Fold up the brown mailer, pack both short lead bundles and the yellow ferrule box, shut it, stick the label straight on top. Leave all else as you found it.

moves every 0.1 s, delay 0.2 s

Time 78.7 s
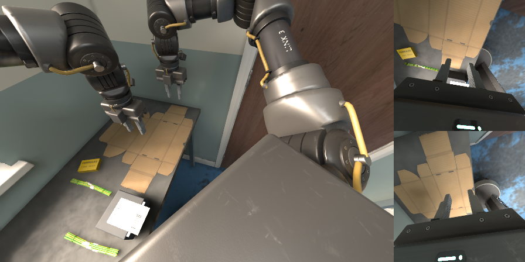C551 R475591374500600500596500473039e534509360 L446591325500600500597500474039e414507273 E462551

hold
hold
hold
R500503500 L500503500
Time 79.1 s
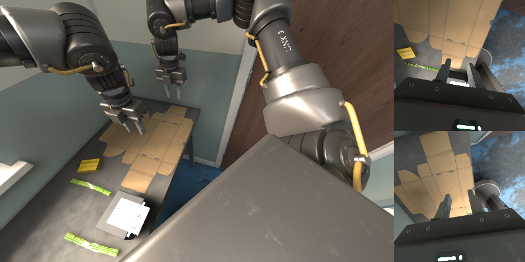C551 R475591374500600500596500473039e533509360 L446591325500600500597500474039e414507273 E462551

R500510500e500510500 L500510500e500510500
R500518500e500518500 L500518500e500518500
R500523500e500523500 L500523500e500523500
R500520500e500521500 L500520500e500521499
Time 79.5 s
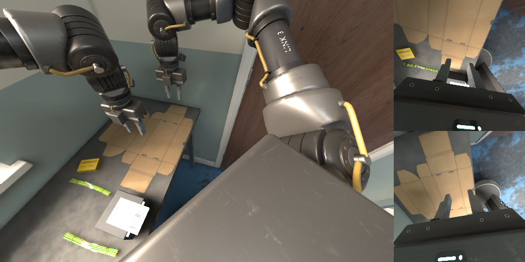C551 R475592374500600500596500473039e533509360 L446592325500600500597500474039e414508274 E462551

R500515499e500516499 L500515499e500516499
hold
hold
L500499500
